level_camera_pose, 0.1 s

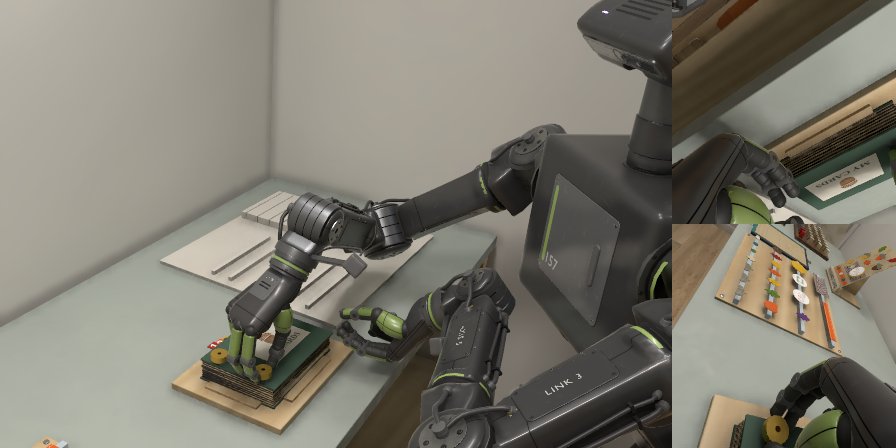R -65 613 814, 1 100 -4, -72 -2 -69, 17, tips 14 31 124, 23 65 125, 7 61 125, -10 40 60, -21 39 54. L 57 590 903, -91 0 42, -4 -99 -10, 14, tips 15 -32 124, 24 -61 125, 6 -61 125, -10 -40 66, -22 -40 59. Base. Camera 1528, 3 42 90, 100 -7 0
R484653454501600496428498431017t500500500i500500500m500500500r500500500l500500500 L514647476409500542496401490014t500500500i500500500m500500500r500500500l500500500 B500500500

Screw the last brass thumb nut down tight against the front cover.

R484653453501600496404499470002t501504499i500498499m500498500 L514647476409500542496401489014m500500499
